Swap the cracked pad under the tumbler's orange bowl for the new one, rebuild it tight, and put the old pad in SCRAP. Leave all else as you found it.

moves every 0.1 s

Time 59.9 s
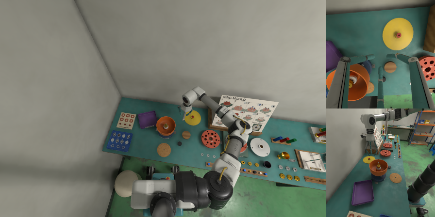C561 R540763381500600500571500430042t500472699i524514700m476514699e605682319

R444460470500517500500
R444460470500517500500e482491516
R444460470500517500500
R444461470499517500500
R444468469499517500500
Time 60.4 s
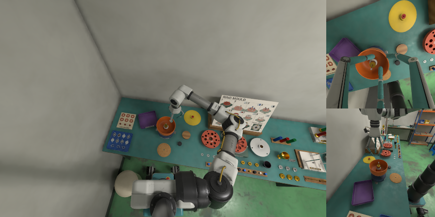C561 R517747369500600500552500415042t500472699i524514700m476514699e597679326

R446478471499517500500
R459504477500517500500
R475528486500517500500
R489545493500517500500
R497550497500517501500
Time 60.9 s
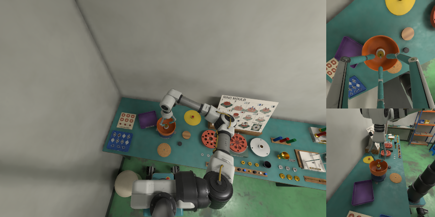C561 R505754362500600500530500405042t500472699i524514700m476514699e588684330

R499547498500517501500
R499541498500516500500t500502500i498499500m502499500
R499530499500511500500t500504500i496498500m504498500
R499520499i496498500m504498500
R499510499t500504500i496498500m504498500
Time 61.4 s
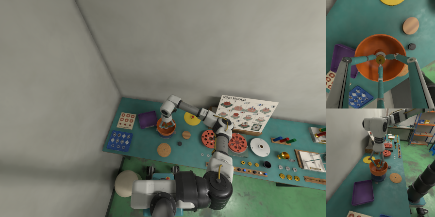C561 R505768362500600500514500401034t500476699i520512699m480512699e587692327

R499504499t500504500i496497500m504498500
Rt500504500i496497500m504498500
Rt500504500i496497500m504498500
Rt500499500i499500500m504498500
Rt500502500i496498499m503498499
Rt500507498i490494497m509495497
Rt500510497i487492495m512493495
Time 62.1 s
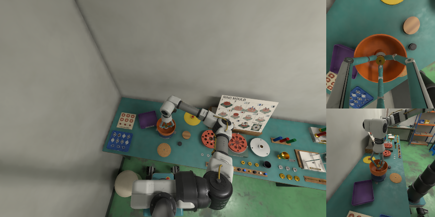C561 R505769362500600500514500401025t500480699i516509700m484509699e587692327

R499499499500489500500i487493495
R499499499500469500500
R499499500500449500500
R499499499500438500500i489492496m513495496
R499499499500434500500
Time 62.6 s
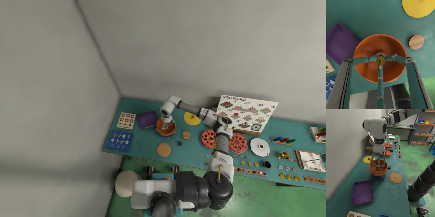C561 R505769362500600500563500422024t500481699i515510699m483509699e587690328

R499498499501433500500
R499499500500432500500
R499498500500432500500
R499499500500432500500
R499499500500433500500
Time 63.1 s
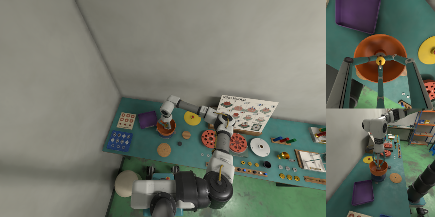C561 R505769362500600500600500507024t500481699i515510699m483509699e587684330

R499499500500433500500
R499499500500433500500
R499498500500432500500
R499499500500432500500t500510497i488491495m516494495
R499499500500432500500t500508498i490492496m514496496
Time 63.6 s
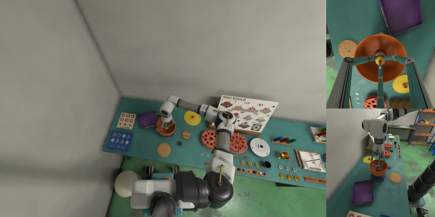C561 R505769362500600500552500586024t500481699i515509699m484509699e587680332

R498499500500432500500t500510497i488491495m515495495
R498498499500433500500t500512497i486491495m516494495
R498499499500433500500t500513496i484490494m518492494
R498499499500433500500
R498499499500432500500
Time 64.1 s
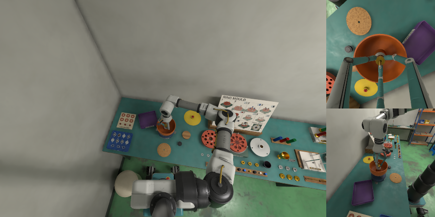C561 R505769362500600500460500592024t500481699i515508699m484509699e586676333

R498498499500443500500
R499499499500464500500t500509498i489494496m512496496
Rt500510497i487493495m514495495
Rt500512497i485492495m516494495
Rt500509497i489493496m512496496
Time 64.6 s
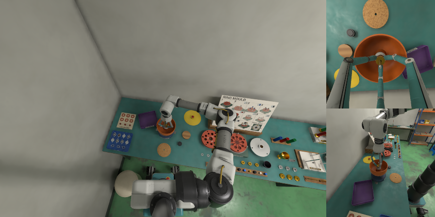C561 R505769362500600500427500568024t500481699i516509699m485509699e586675334

hold
Rt500506498i491495497m509496497
R498499500500502500500t500502499i497498499m503499499
R498499499500507500500t500499500i500501500m499500500
R499499499500526500500t500499500i501501500m499501500
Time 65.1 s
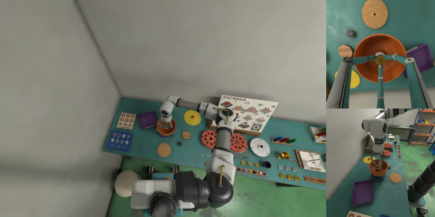C561 R505769362500600500430500571027t500479699i517509699m483510699e586675334

R499499499500546500500t500499500i501502500m498501500
R500499499500562500500t500498500i502502500m498501500
R500499498500568500500t500498500i502501500m498501500
R500499498500571500500i502501500
R500499498500571500500i503501500m498501500
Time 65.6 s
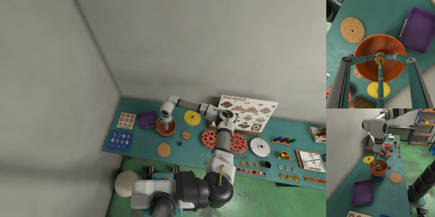C561 R505769362500600500509500600033t500476699i519511699m481511699e587678332

R499499498500571500500m498501500
R499499499500571500500
R499499499500572500500i500501500
R499499499500572500500t500499501
R499499499500572499500
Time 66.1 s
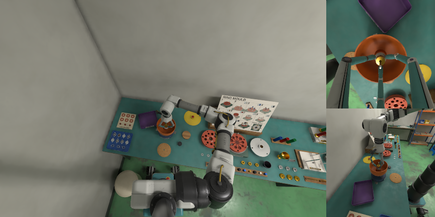C561 R505769362499600500585501553036t500476699i521512699m479512699e587682331

R500499498500571499500
R499499499500571500500
R499499499500571500500
R499499499500572500500
R499499499500572500500
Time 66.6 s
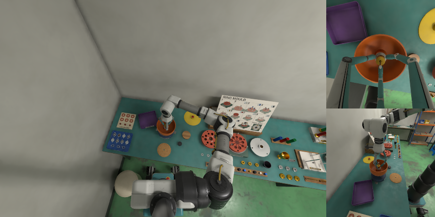C561 R505769362499600499585500448036t500475700i521512699m479512699e587687329

R499499498500572499500
R499499499500571499500
R499499499500571500500
R499499499501571500500
R499499499500572500500
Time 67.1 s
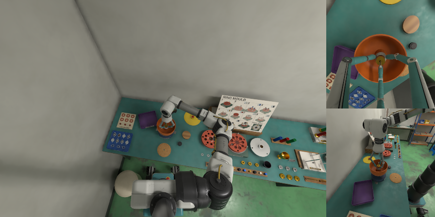C561 R505769362499600500511500401036t500475700i521512699m479512699e587693326

R499499499500572499500
R499499499500572500500
R499499499500571499500
R499499499500571500500
R499499499500571500500t500504500i498498500m502499500
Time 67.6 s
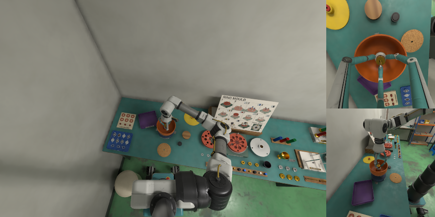C561 R505769362500600500415500447036t500475700i521512699m479512699e585699324

R499499499500572500500t500506500i496497500m504498500
R499499499500568500500t500506500
R499499499500548499500t500506500i496498500m504498500
R499499499500521500500t500501500i499500500m499500500
R499499499500486500500t500506498i493497498m506496498
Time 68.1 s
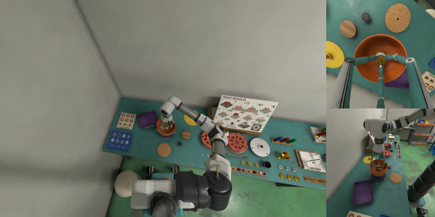C561 R505769362500600500401500513028t500480700i518510700m482511699e583705321

R499499499500457500500t500511496i486493495m512492496
R499499499500439500500t500515494i482490493m518490493
R499499499500431500500i484489494
R499498499500429500500t500509497i490492496m512494496
R498498499500428500500
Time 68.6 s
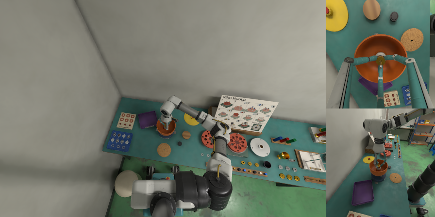C561 R505769362500600500425500433025t500482699i516510699m483509699e585699323

R499498499501428500500m512495496
R499498499501428500500
R499498499500429500500
R499498499500429500500
R499498499500429500500
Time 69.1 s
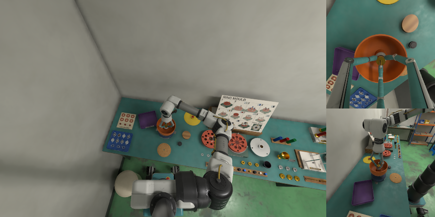C561 R505769362500600500507500400025t500482699i516510699m484510699e586693327

R499498498500428500500
R499498498500428500500
R499498499500428500500
R499498499500428500500
R500498499500428500500
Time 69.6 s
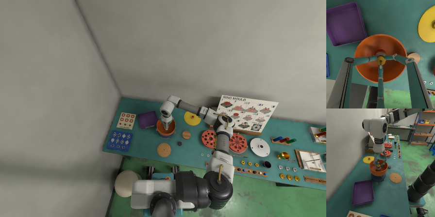C561 R505769362500600500593500463025t500482699i517509699m484510699e587687329

R500498499500428500500
R500498499500428500500
R500498499500428500500t500511497i487491495m513494496
R500498499500428500500t500512496i486490494m515493495
R499498499500428500500t500514496i484489494m516492495
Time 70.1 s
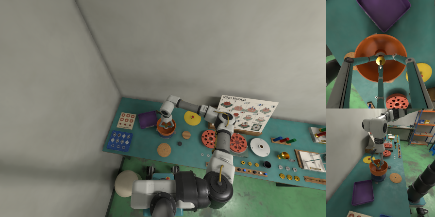C561 R505769362500600500580500560025t500482699i517509699m484510699e587682331

R499498499500428500500
R499498499500429500500i483490494
R499498499500429500500
R499498499500428500500
R499498499500428500500
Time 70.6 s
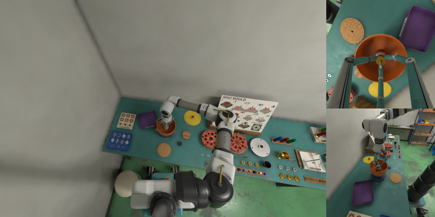C561 R505768362500600500492500600024t500482699i517509699m484510699e587677332

R499498499500428500500
R499498499500432500500
R499498499500451500500t500511497i486491495m513492495
R499499499500472500500
hold
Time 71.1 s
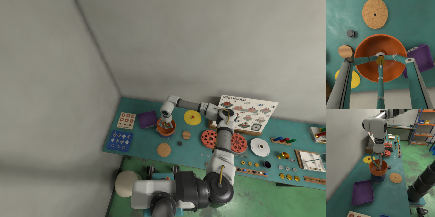C561 R505768362500600500428500570025t500482699i517509699m484510699e587675333

Rt500509497i489492496m511494496
hold
hold
R499498499500502500500t500505499i494496498m505497498
R499498499500508500500t500501500i499500500m501500500
R499499499500526500500t500499500i501501500m499500500
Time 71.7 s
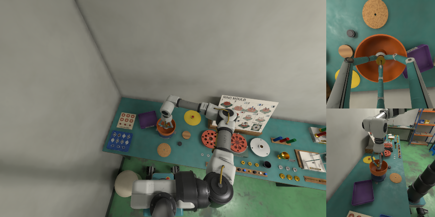C561 R505768362500600500430500571027t500481699i518509699m483511699e587675333

R499499499500547500500t500498500i501501500m499501500
R499499499500562500500t500498500i502501500m498500500
R499499499500569500500t500497500i502501500m497501500
R499499499500571500500i502501500
R499499499500571500500t500498500i501501500m498501500
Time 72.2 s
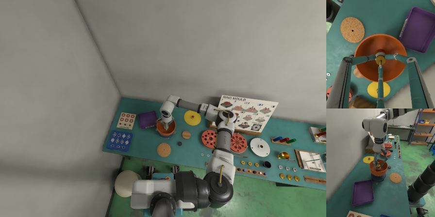C561 R505768362500600500499500600033t500477699i520511699m480512699e587678332

R499499499500571500500t500498500i501501500
R499499499500572500500i501501500
R499499499500572500500m499500500
R499499498500572500500
R499499499500571500500
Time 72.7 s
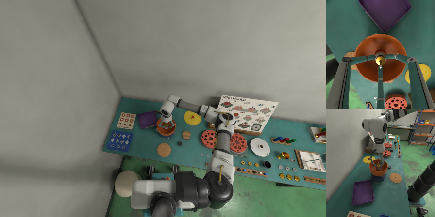C561 R505768362500600500590500544036t500475699i521512699m479512699e587682331

R499499499500571500500e502509496
R499499499500571500500
R499499499500572500500
R499499499500572500500
R499499499500572500500
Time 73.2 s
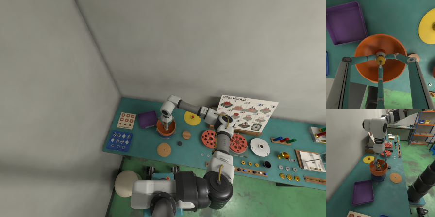C561 R505768362499600500585501447036t500475699i521512699m479512699e587686329

R499499499500572499500
R499499499500571499500
R499499499500571500500
R499499499500571500500
R499499499500572500500
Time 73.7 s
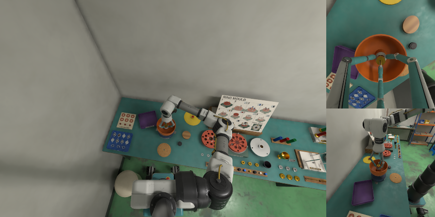C561 R505768362499600500500500400036t500475699i521512699m479512699e587692327

R499499499500572500500
R499499499500572500500
R499499499500571500500
R499499499500571499500
R499499499500571499500t500503500i497499500m502499500
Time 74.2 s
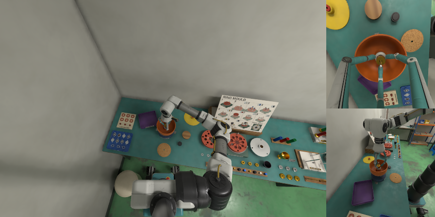C561 R505768362500600500415500447036t500475699i521512699m479512699e586698324

R499499499500572500500t500505500i495498500m504498500
R499499499500568500500m504498500
R499499498500548500500t500505500i496498500m504498500
R499499499500522500500t500505500i499500500m504498500
R499499499500486500500t500503499i496498499m504497499
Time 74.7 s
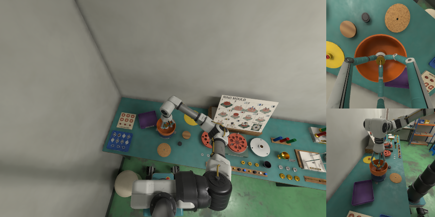C561 R505768362500600500401500514027t500480700i518510700m483511700e584704321

R499499499500457500500t500508497i489494496m510493496
R499499499500439500500t500513495i483490493m516490493
R499499499500431500500t500511496i486491494m516492494
R499499499500429500500i487490495
R499498499501428500500t500511497
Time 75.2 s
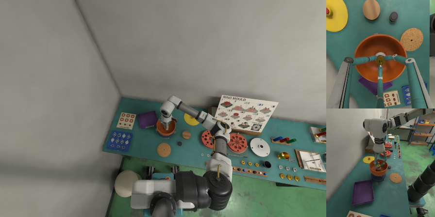C561 R505768362500600500425500434024t500481699i515510699m483508699e585698324

R499498499501428500500m516493495
R499498499500428500500i486490495
R499498499500428500500t500512496m517493494
R499498499500428500500i486489494
R499499499500429500500i485489494m518493494
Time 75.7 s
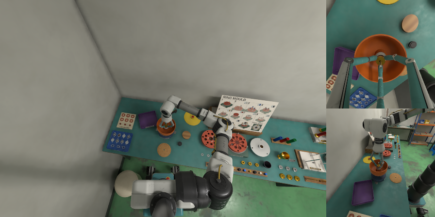C561 R505768362500600500517500401024t500482699i516509699m484509699e587692327

R499498499500429500500t500513496
R499498499500428500500
R499498499500428500500
R499498499500428500500
R499498499500428500500
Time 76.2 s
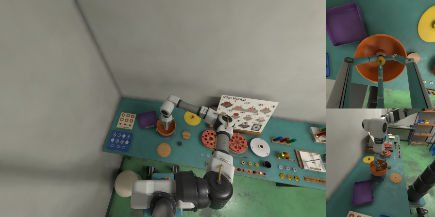C561 R505768362500600499593500463024t500482699i516509699m484509699e587686329

R499499499500428500500
R499498499500428500500
R499498499500428500500
R500498499500428500500
R499498499500428501500
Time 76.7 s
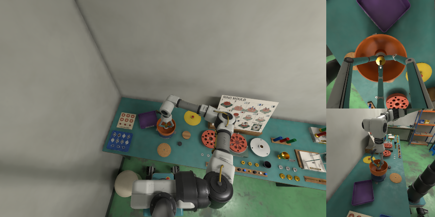C561 R505768362500600500580500560024t500482699i516509699m484509699e587681331

R500498499500428501500
R499498499500428500500
R499499499500428500500
R499498499500428500500
R499498499500428500500t500512496i485488494
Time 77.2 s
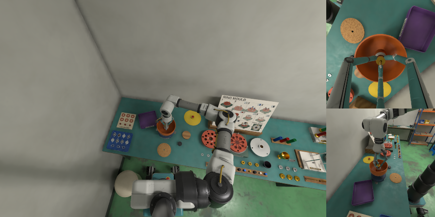C561 R505768362500600500491500600024t500482699i516509699m484509699e587677333

R499498499500428500500
R499498499500432500500
R499498499500451500500
R499499499500473500500
hold
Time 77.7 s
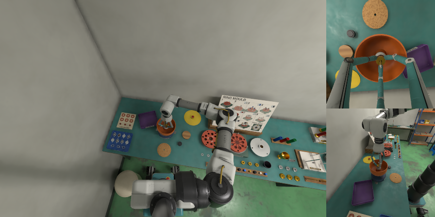C561 R505768362500600500427500569024t500482699i516509699m484509699e587674333

hold
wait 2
R499498499500502500500t500506498i492494497m509496497
R499498499500507500500t500501500i500500501m500500501
R499498499500526500500t500499500i501501500m499501500
R499499499500546500500t500499500i501501500m499501500
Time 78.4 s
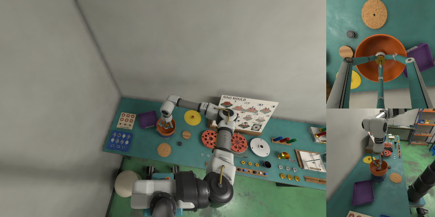C561 R505768362500600500433500574027t500480699i518509700m483510700e587674333

R499499499500562499500t500498499i501501499m498501499
R499500499500569499500t500498500i502501500m498501500
R499499499500571500500t500498500i502501500
R499499499500572500500i502501500m498501500
R499499498500572500500t500498500i501501500m498501500
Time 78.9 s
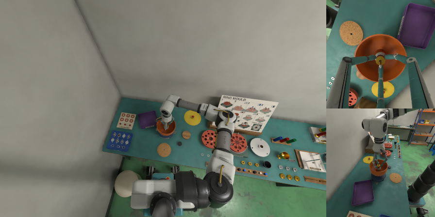C561 R505768362500600500520500598033t500477699i520511699m481512699e587678332

R499499498500572500500t500498501i501501500
R499499499500571500500
R499499499500571500500m499500500
R500499499500571499500
R500499499500572499500
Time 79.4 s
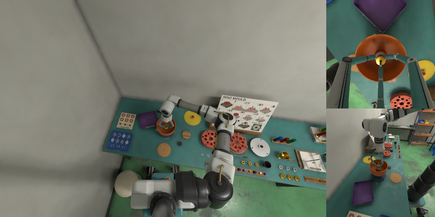C561 R505768362500600499594501535036t500475700i521512699m479513699e587682331

R499499499500572499500e501507497
R499499499501572500500
R499499499501572500500
R499499499500572500500
R499499499500572500500
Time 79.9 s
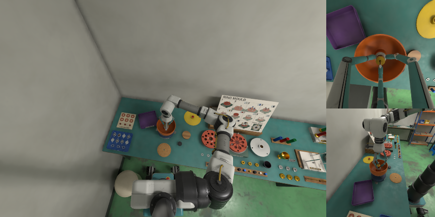C561 R505768362499600500579500438036t500475700i521512699m479513699e587686329

R499499499500571500500
R499499499500571499500
R499499499500571500500
R499499499500572500500
R498499499500572500500
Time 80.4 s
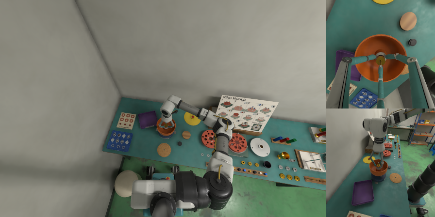C561 R505768362499600500490500401036t500475700i521512699m479513699e587692327

R499499498500572499500
R499499499500572499500
R499499499500572500500
R499499499500572500500t500503500i498499500m502499500
R499499499500571500500t500505500i496498500m504498500
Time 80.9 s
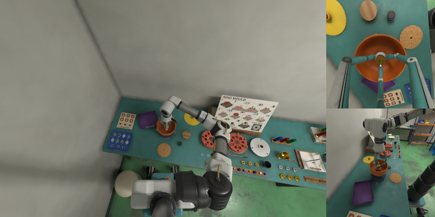C561 R505768362500600500410500457036t500476700i521512699m479512699e586698324

R499499499500567500500t500505500
R499499499500548500500t500505500i496498500m504498500
R499499499500522500500t500506500i496498500m504497500
R499499499500486500500t500501500i499500500
R499499499500457500500t500504498i495498498m504497498
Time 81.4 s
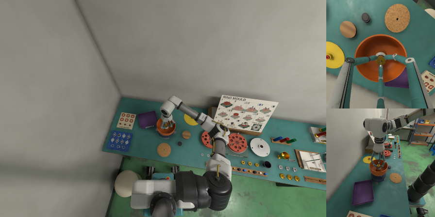C561 R505768362500600500401500511026t500481700i517510700m483510700e584702322

R499499499500439500500t500509496i489494496m510494496
R499499499500431500500t500515495i483489494m517492494
R499499499501429500500i484488493m519492493
R499499499501428500500i484488494
R499499499501428500500i485488494
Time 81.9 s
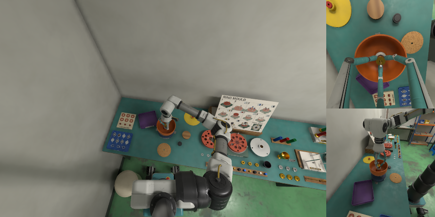C561 R505768362500600500424500434024t500482699i516510699m484509699e586696325

R499498499500428500500
R499498499500428500500
R499498499500428500500
R499498499500428500500
R499499498500428500500
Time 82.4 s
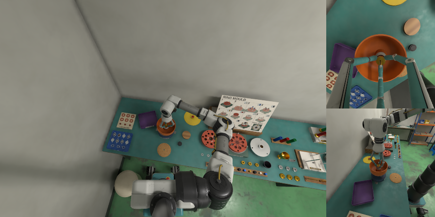C561 R505768362500600500526500404024t500482699i516509699m484509699e587690328

R499498499500428500500
R499498498501428500500
R499498499501428500500
R499499499500428500500
R500498499500428500500
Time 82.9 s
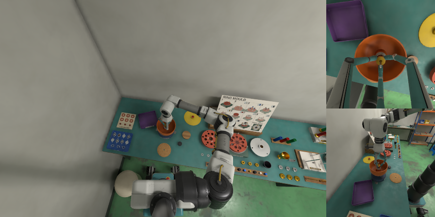C561 R505768362500600500596500472024t500482699i516509699m484509699e587684330

R499499499500428500500
R500498499500428500500
R499498499500428500500m517493494
R499499499500428500500
R499498499500428500500
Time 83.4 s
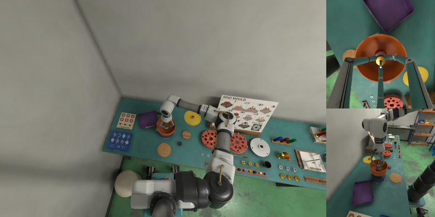C561 R505768362500600500574500567024t500482699i516509699m484509699e587680332

R499499499500428500500
R499498499500428500500
R499498499500428500500
R499498499500428500500
R499499499500428500500
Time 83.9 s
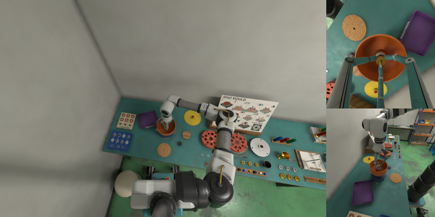C561 R505768362500600500482500598024t500482699i516509699m484510699e587676333

R499499499500432500500
R499499499500451500500
R499499499500472500500
hold
hold
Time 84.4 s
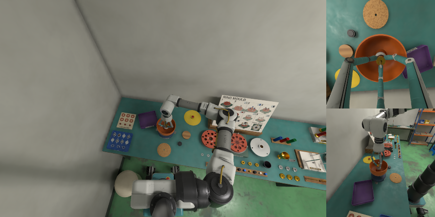C561 R505768362500600500427500568024t500482699i516509699m484510699e587674334

hold
hold
R499498499500502500500t500507498i492494497m509496497
R499498499500508500500t500501500i500500501m500500501
R499499499500526500500t500499500i501500500m499500500
R498499499500547499500t500498500i501501500m498501500
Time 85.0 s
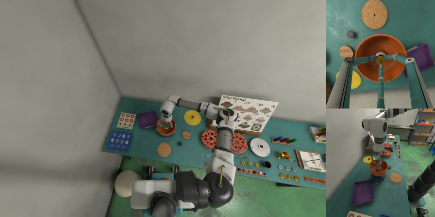C561 R505768362500600500433500574027t500481699i518509700m483511700e587674333

R498499499500562499500t500498499i501501499
R499499499500569499500t500498500i502502500m498501500
R500499499500571500500t500497500m498501500
R500499499501572500500
R499499499501572500500t500498500i501501500m498500500
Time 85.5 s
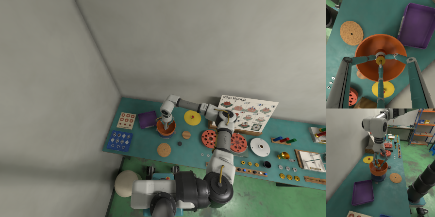C561 R505768362500600500520500598033t500477699i520511700m480512699e587677332

R499499499500572500500t500499500i501501500
R499499499500572500500m499500500
R499499499500572500500t500499500
R499500498500572500500
R499499499500572500500
